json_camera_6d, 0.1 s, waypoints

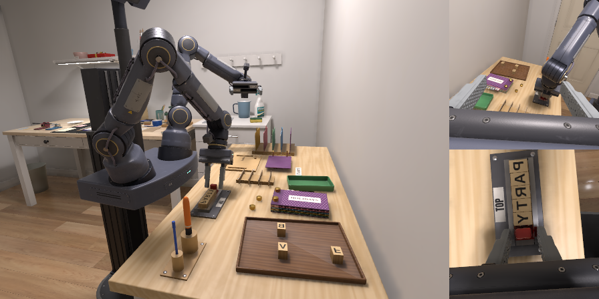R -36 120 860, -8 99 -14, -96 -4 26, 38. L 91 -242 1071, 0 43 -90, -100 0 0, 110. Base. Camera 1172, -4 -96 -28
{"right": {"position": [-0.036, 0.120, 0.860], "rotation": [-0.252, -0.153, -0.955, -0.964, -0.040, 0.261], "gripper": 0.038}, "left": {"position": [0.091, -0.242, 1.071], "rotation": [0.003, -0.903, -0.429, -1.000, -0.003, 0.001], "gripper": 0.110}, "base": [0.000, 0.000, 0.000]}

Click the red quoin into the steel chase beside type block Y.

{"right": {"position": [-0.036, 0.111, 0.858], "rotation": [-0.251, -0.145, -0.957, -0.965, -0.042, 0.259], "gripper": 0.038}, "left": {"position": [0.091, -0.242, 1.070], "rotation": [0.001, -0.903, -0.430, -1.000, -0.002, 0.001], "gripper": 0.110}, "base": [0.000, 0.000, 0.000]}
